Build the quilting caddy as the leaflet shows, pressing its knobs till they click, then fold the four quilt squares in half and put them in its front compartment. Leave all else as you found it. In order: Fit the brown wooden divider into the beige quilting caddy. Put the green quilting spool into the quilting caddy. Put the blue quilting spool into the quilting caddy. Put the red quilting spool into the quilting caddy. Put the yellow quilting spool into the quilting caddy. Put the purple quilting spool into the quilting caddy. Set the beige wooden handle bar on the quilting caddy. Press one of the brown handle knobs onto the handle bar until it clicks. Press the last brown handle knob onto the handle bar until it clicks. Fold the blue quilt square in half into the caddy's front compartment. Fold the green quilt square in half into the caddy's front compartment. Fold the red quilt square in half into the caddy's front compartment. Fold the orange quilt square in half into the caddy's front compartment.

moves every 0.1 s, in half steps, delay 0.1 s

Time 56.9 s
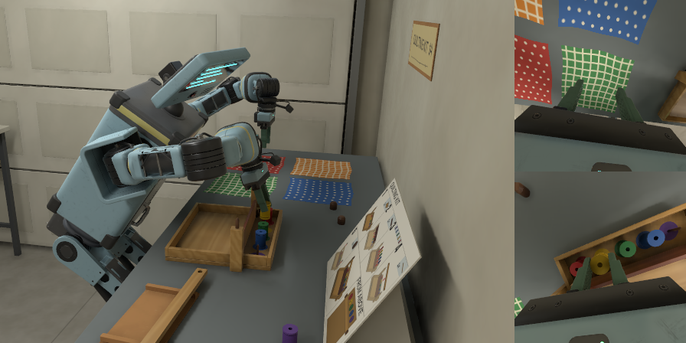C519 R507643586534593489469500405030e466583519 L506622690500600500478500402059e472582758

R502504500
R500506500
R500508500
R500510500
R500510500
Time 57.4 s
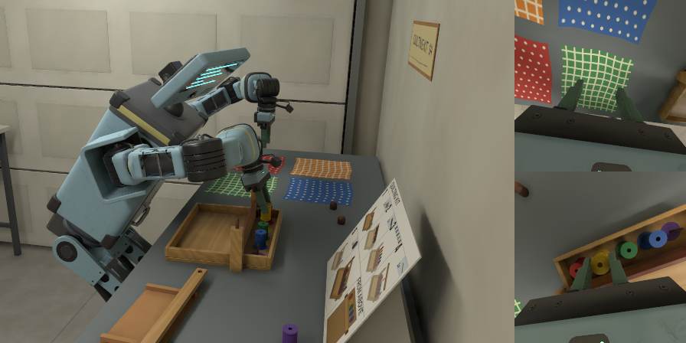C519 R507644586534593489469500405030e466584519 L506622690500600500478500402059e472582758

R500510500
R500512500
R498514500
R498518500
R500518500
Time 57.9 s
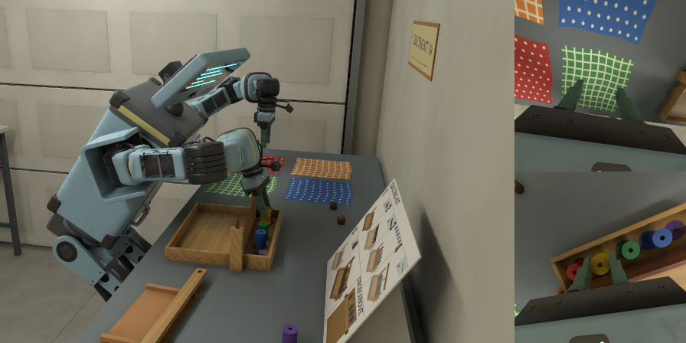C519 R507647586534593489469500405030e467586519 L506622690500600500478500402059e472582758

R500518500
R500518500
R500516500
R500510500
R500508500
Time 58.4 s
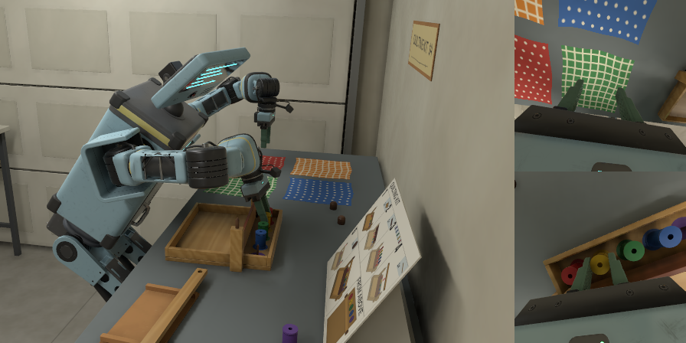C519 R507652586534593489469500405030e468588519 L506622690500600500478500402059e472582758

R500506500
hold
hold
hold
R500500500500498500510
R500500500500498500507
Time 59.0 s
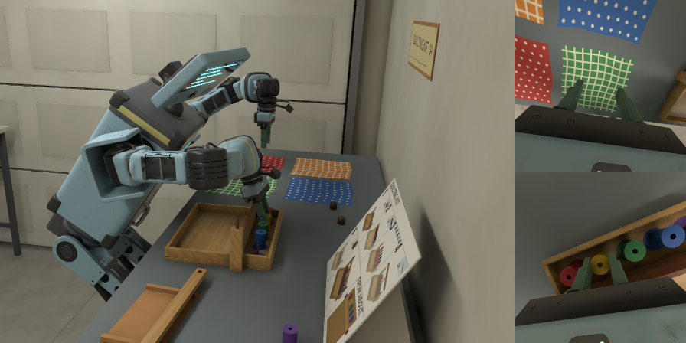C519 R507653586534593489469500405030e468589519 L506622690500600500478500402059e472582758

hold
hold
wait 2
R500492500
R500480500e496482502
R500464498
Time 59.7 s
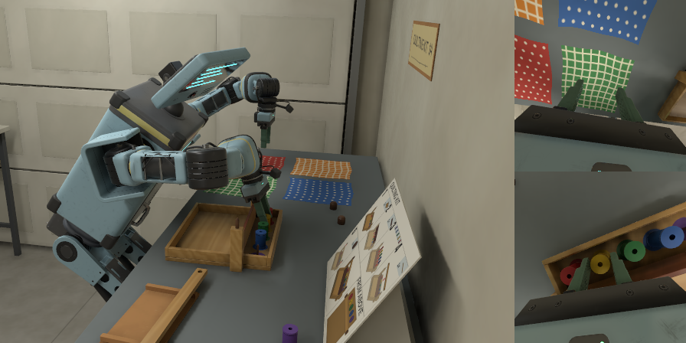C519 R507652586534593489470500405037e468589519 L506622690500600500478500402059e472582758

R501452490
R505452466500502500500
R509458443500504502503
R513468421502504504500
R514474407502504504504e437504442
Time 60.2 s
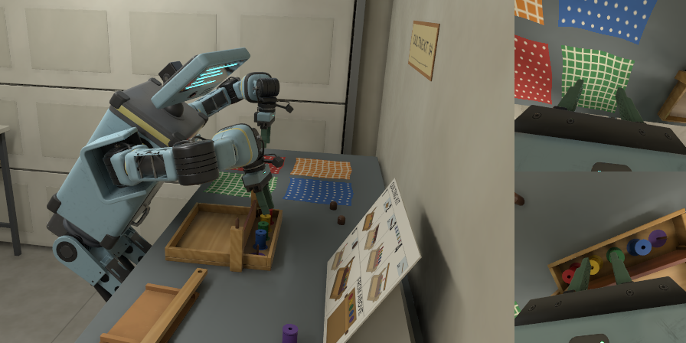C519 R508641578533594489468500405040e462584514 L506622690500600500478500402059e472582758

R513478399502504504500e434508446
R515478399500504502500e440510455
R513480399500504502500e439510459
R513484399500504504500
R509494398502504504503
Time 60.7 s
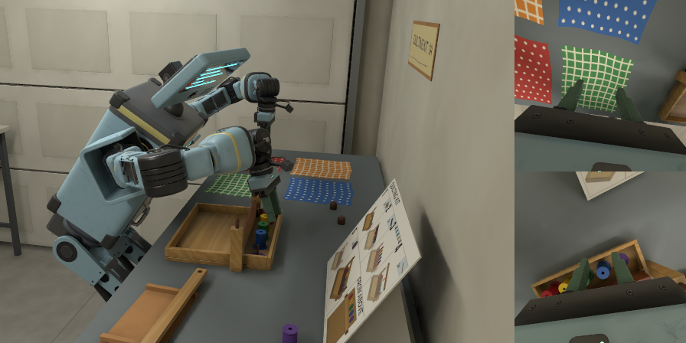C519 R512635551530595489465500406041e445586501 L506622690500600500478500402059e472582758

R505500398502506502500
R503504396500506502500
R503504396500506502500
R503506396500506502500e461512485
R503506396500504502500e465510487
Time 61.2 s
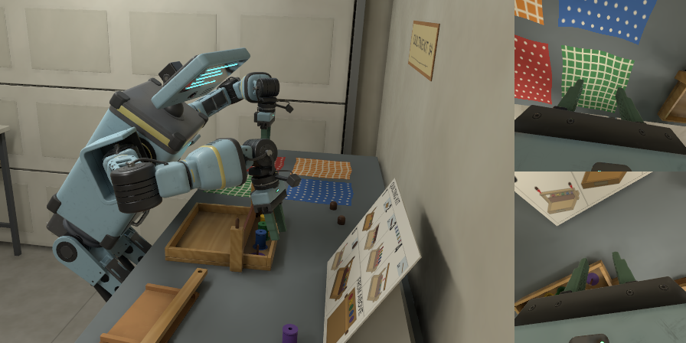C519 R513635523526596489460501408044e432593494 L506622690500600500478500402059e472582758

R503504396500504502503e471512489
R503506396500506502500e479512492
R503506398500506502500e484510495
R503504396502506502500e492506497
R503506398502504502500e498500500
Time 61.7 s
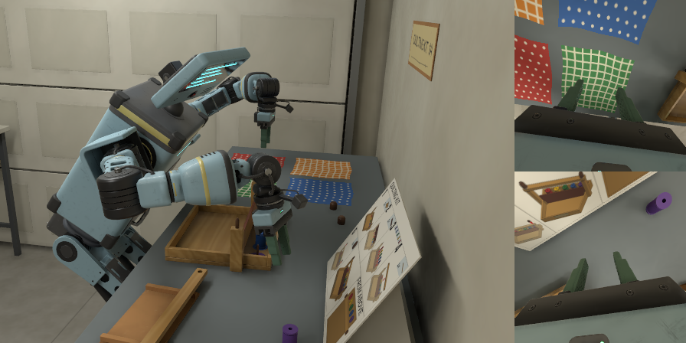C519 R513637495524596489456500410047e425595491 L506622690500600500478500402059e472582758

R503506396500504502500
R505514400500504502500
R506524402500504502503
R508534408
R507538416
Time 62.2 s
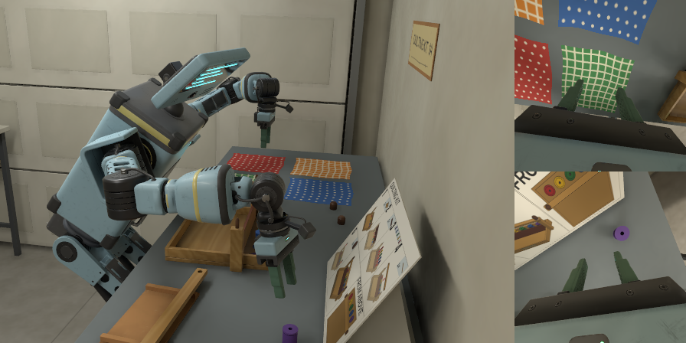C519 R514641468521597490453501412050e427596492 L506622690500600500478500402059e472582758

R505530438
R503520462
R504508482
R503502494
hold
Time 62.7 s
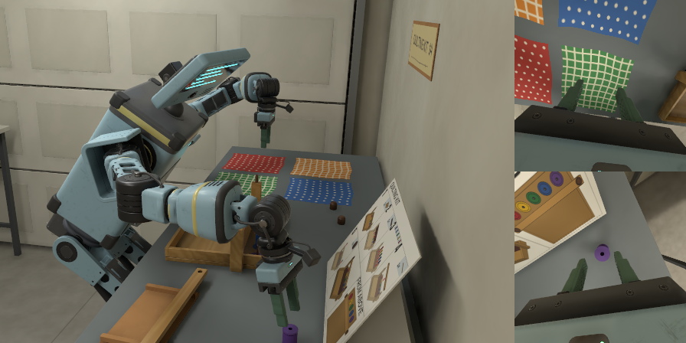C519 R515646456521597489453500412050e433598493 L506622690500600500478500402059e472582758

hold
hold
R500504500
R500508498500500500497
R498514496
R498520496
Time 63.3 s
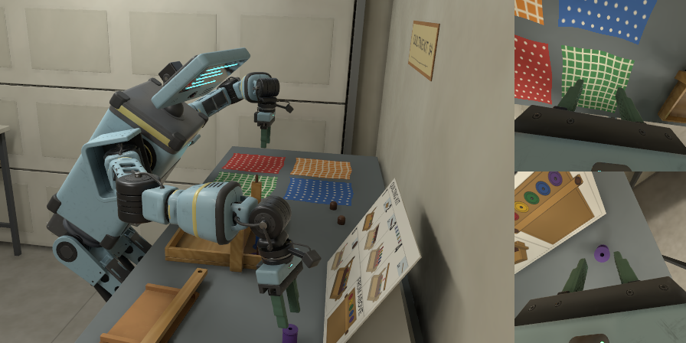C519 R515648455521597489453500412047e433599493 L506622690500600500478500402059e472582758

R500526496
R504528496
R506528497
R506526497e508502503
R504520498
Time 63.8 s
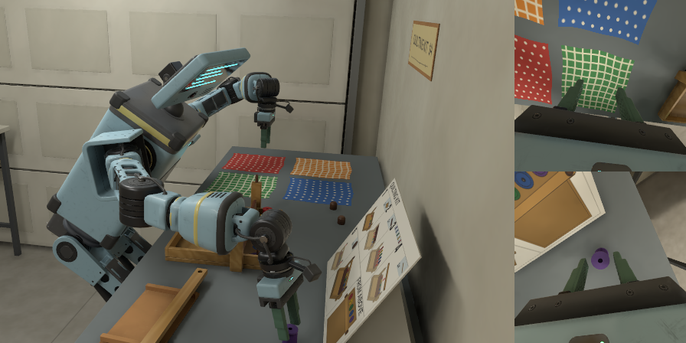C519 R516655454521597489453500412047e434601494 L506622690500600500478500402059e472582758

R502510498
hold
R502502500
R500502502500500500473
R500500500
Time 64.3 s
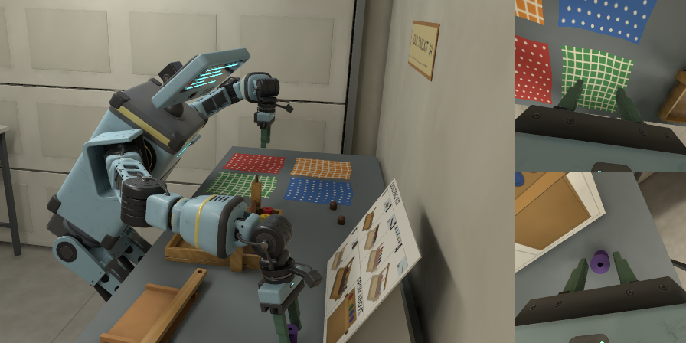C519 R516657454521597489453500412047e435601494 L506622690500600500478500402059e472582758

hold
hold
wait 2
R498490502
R496476504
R493456507
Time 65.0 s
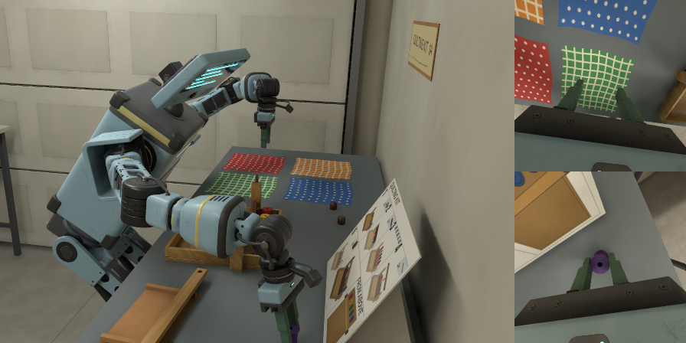C519 R516656454521597489453500412030e435601494 L506622690500600500478500402059e472582758

R493440513
R492436525500498500500
R489442539500494500500
R488458563500486500500
R489472583500480500500e465490491
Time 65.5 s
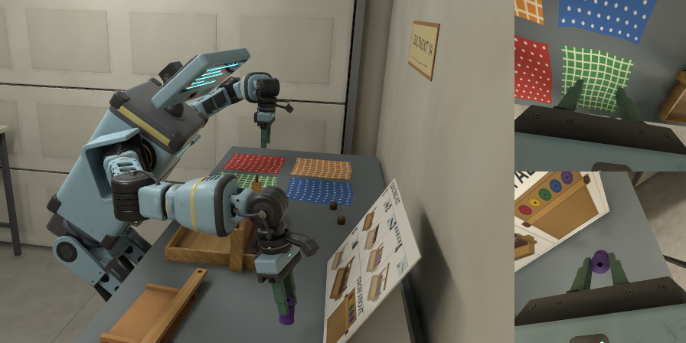C519 R514642460522597489455500411030e430597492 L506622690500600500478500402059e472582758

R488480595500478500500
R487482601502476500500
R489484601502476502500
R489486603502476502500
R489486601502476500500
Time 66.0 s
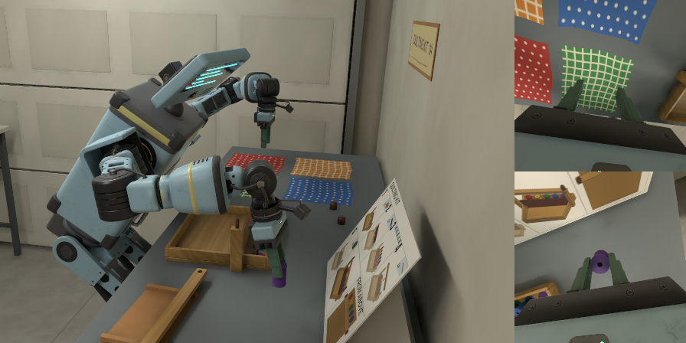C519 R511636484524597493474500403030e422596490 L506622690500600500478500402059e472582758

R487486601502476500500
R485488601500478500500e504490502
R485492601500478500500e504488502
R483500601502476500500e508492503
R479512599502478502500e512496503
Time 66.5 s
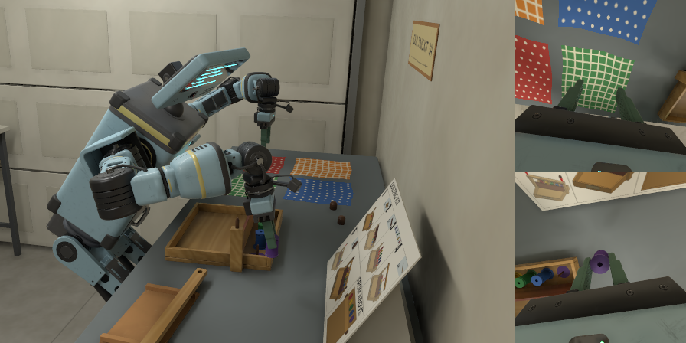C519 R508632512525597498495499400030e422595491 L506622690500600500478500402059e472582758

R477516598500478502500e516498503
R476516596500478500500e518494506
R478518590502478500500
R481522579502480500500
R487528553502488500500
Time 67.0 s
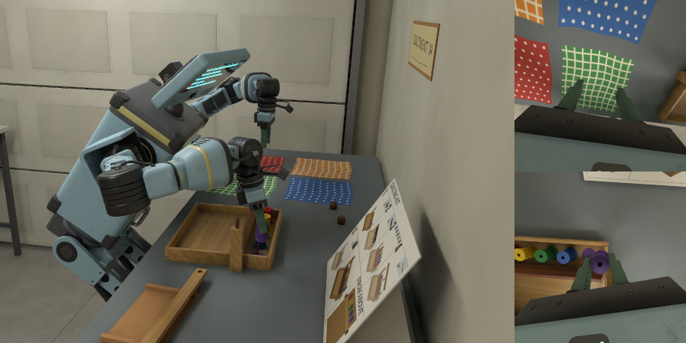C519 R502636537524597503515500401030e426594492 L506622690500600500478500402059e472582758

R492530527
R497524510500498500500
R500516502
hold
R500502498
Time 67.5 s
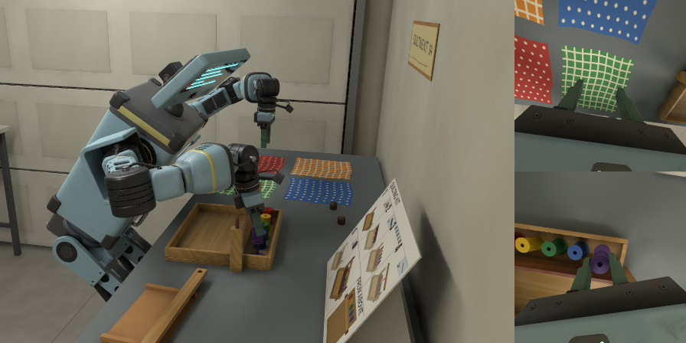C519 R500642545524597505521500402030e429595492 L506622690500600500478500402059e472582758

hold
hold
hold
R500500500500486500500
R500500500500474500500
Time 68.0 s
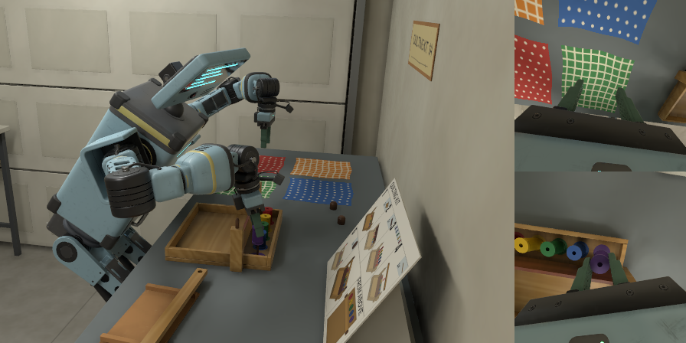C519 R500643545524597505522500403030e429595492 L506622690500600500478500402059e472582758

R500502500500480500500
R500504500
R502506500
R500508500
R500508500
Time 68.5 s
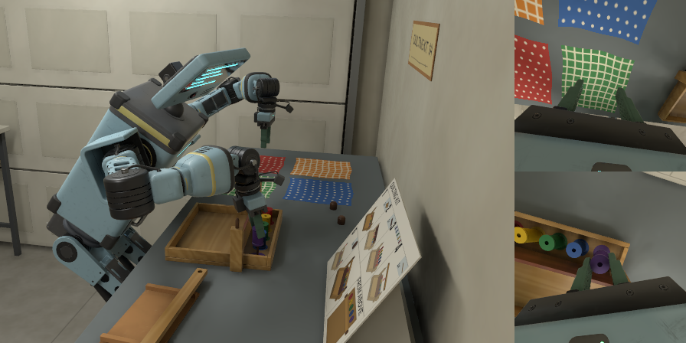C519 R500644545523597508533500406030e428596492 L506622690500600500478500402059e472582758

R500508500
R500510500
R500512500
R500516500
R500518500
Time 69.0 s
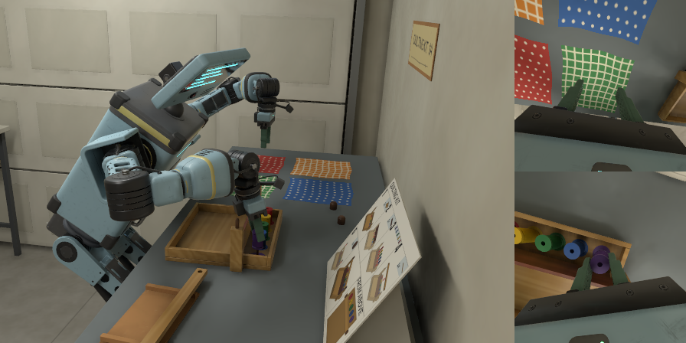C519 R500647545523597508533500406030e428597492 L506622690500600500478500402059e472582758

R500518500
R500518500e498496500
R500518500e500498500
R500514500
R498512500
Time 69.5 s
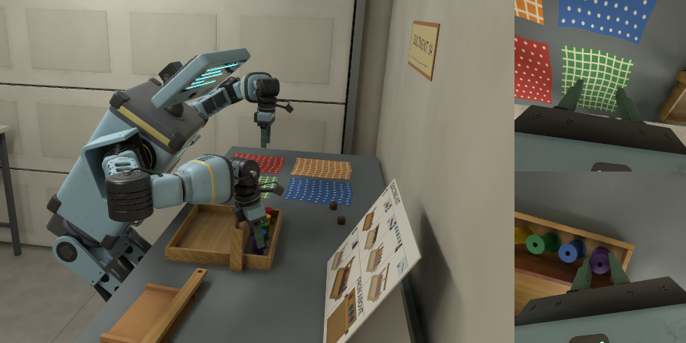C519 R500651545523597508533500406030e428597492 L506621690500600500478500402059e472582758

R500508500
hold
R500502500
R500502500
hold
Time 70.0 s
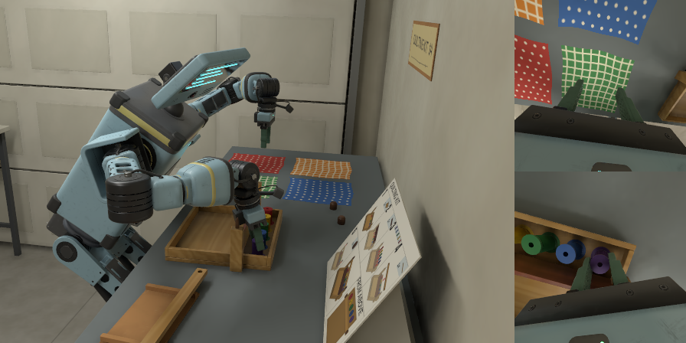C519 R500653545523597508533500406030e428598492 L506622690500600500478500402059e472582758

hold
hold
R500500500500500500510
R500500500500500500509
hold
hold
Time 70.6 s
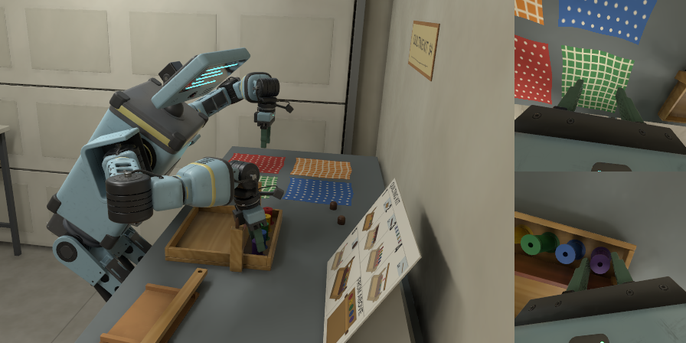C519 R500653545523597508533500406039e428598492 L506622690500600500478500402059e472582758

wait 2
R500490500
R500480500
R500464498
R500450496500498500500
R501442484500490502500
R503440470497480506504
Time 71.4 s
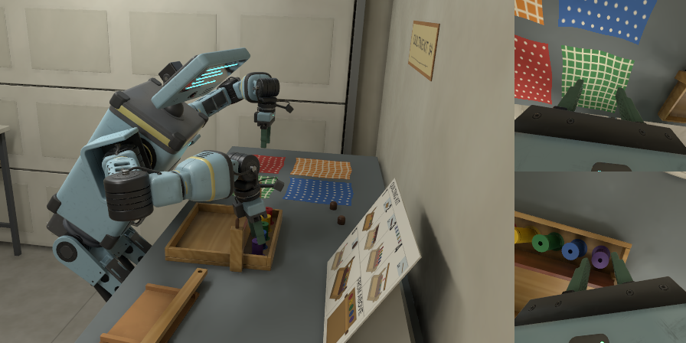C519 R500646545523597508534500406039e428596492 L506622690500600500478500402059e472582758

R502444458497472508500
R498448450495468508505
R488460435495470508500e478490496
R474474426495472508500
R463488416494472505500
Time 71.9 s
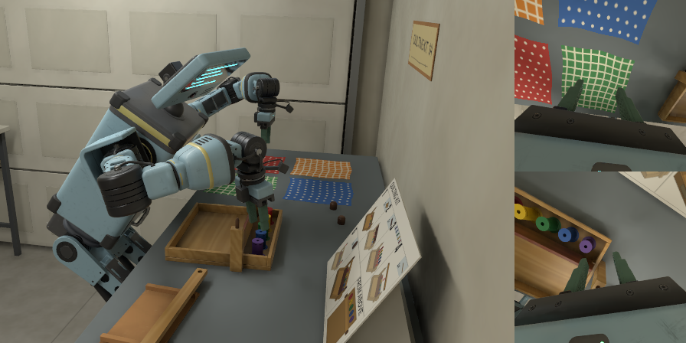C519 R499632533515598510555500417045e425594491 L506622690500600500478500402059e472582758

R455498412494474505500
R452500409494474505500
R450500409494474505503
R450502409494474505500
R452502409494474505500
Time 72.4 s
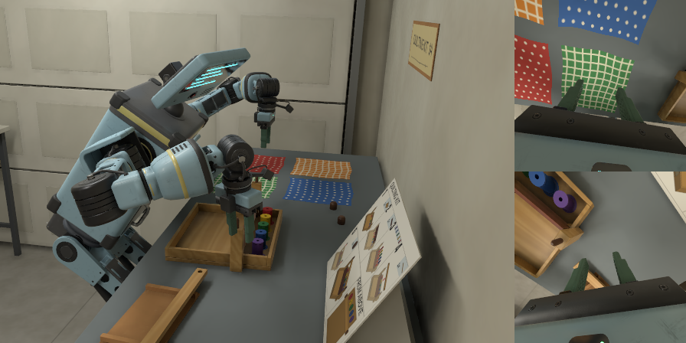C519 R487630509508599508574500433046e412599489 L506622690500600500478500402059e472582758

R449508413494474505500
R445514415494476503500
R443522421496478504500
R438528424496480502500
R438530426496480502500
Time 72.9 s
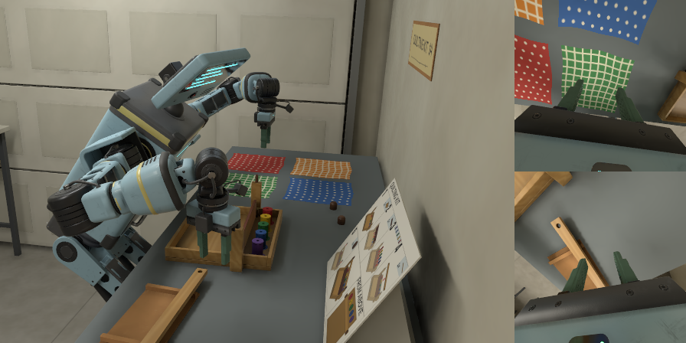C519 R473633486502600504587500451048e399604488 L506622690500600500478500402059e472582758

R438532424496480502500
R438532424496478502500
R438532426496480502503
R444538433496484502500
R453542444496488500500
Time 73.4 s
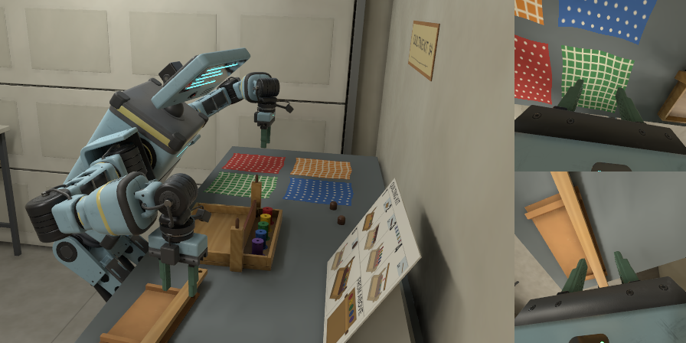C519 R456642466500600502595500468051e386609490 L506622690500600500478500402059e472582758

R467540461498492500500
R482530478
R493516491
hold
hold
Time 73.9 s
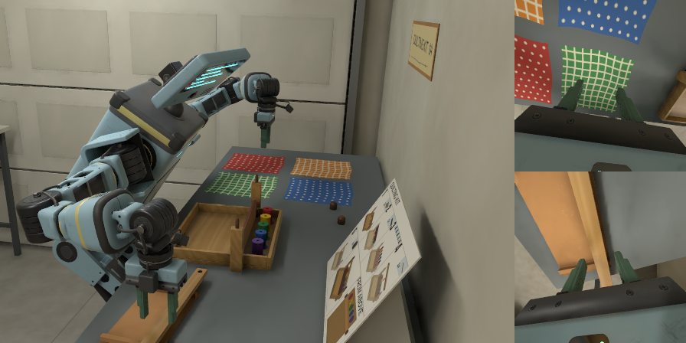C519 R448651457500600500597500475051e381610492 L506622690500600500478500402059e472582758

hold
hold
R500508498500500500496
R498516498500500500494
R496526498
R496534498
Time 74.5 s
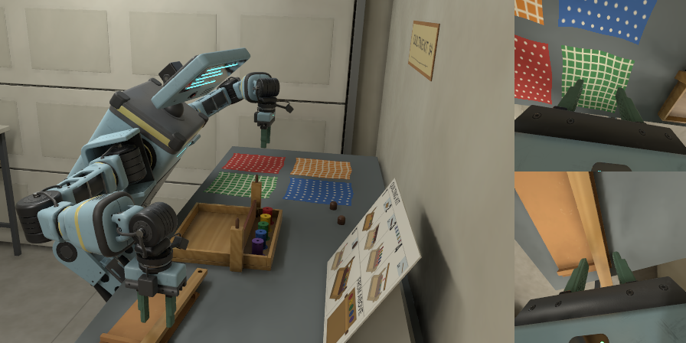C519 R448653457500600500597500474045e380611492 L506622690500600500478500402059e472582758

R498536498
R500530500
R500522500
R500514500
hold
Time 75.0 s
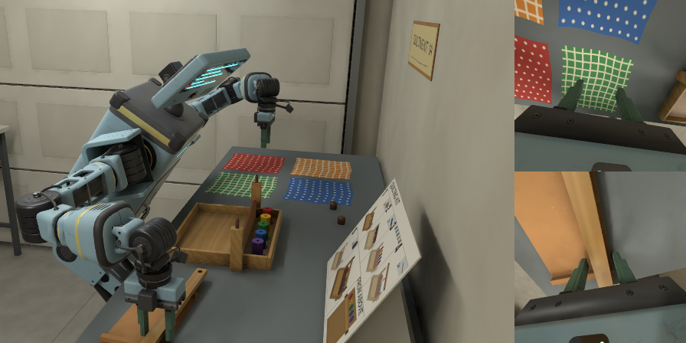C519 R447661457500600500597500474045e379611492 L506622690500600500478500402059e472582758

R500502500
R500500500500500500470
hold
hold
hold
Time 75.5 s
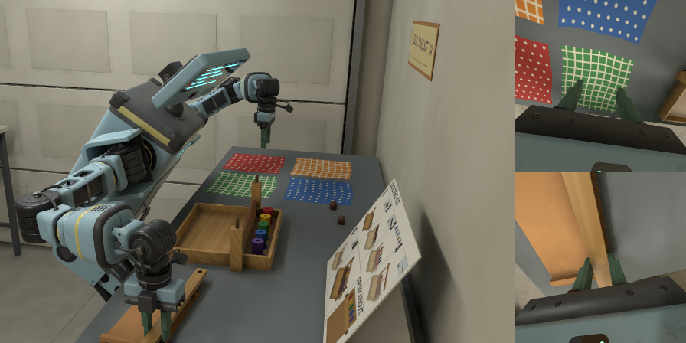C519 R447661456500600500597500474027e379611492 L506622690500600500478500402059e472582758

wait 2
R500490500
R500480500
R500462500
R500446500e508504499
R502436502
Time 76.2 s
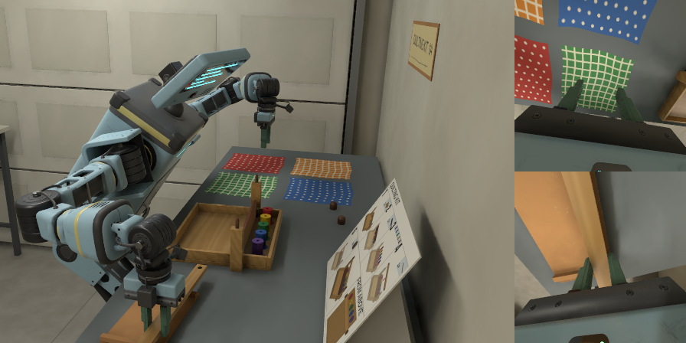C519 R447657456500600500597500474027e379610492 L506622690500600500478500402059e472582758

R502434504
R506438519
R513440537
R521444556
R526448571
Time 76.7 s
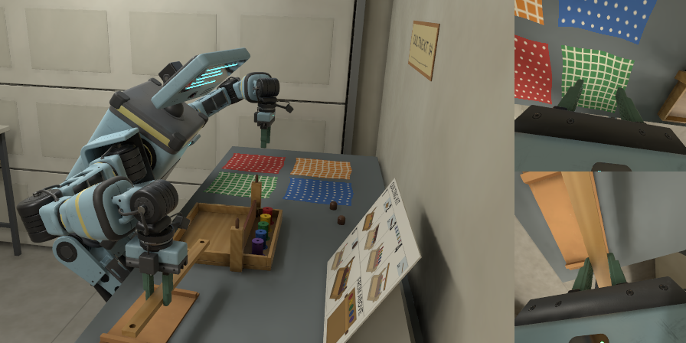C519 R449640460500600500597500474027e382609491 L506622690500600500478500402059e472582758

R528450575
R530450575e523480494 Le500500500
R530456575e523470494 Le500500500
R531464579e524470496 Le500500500
R533478581502498500500e531484495
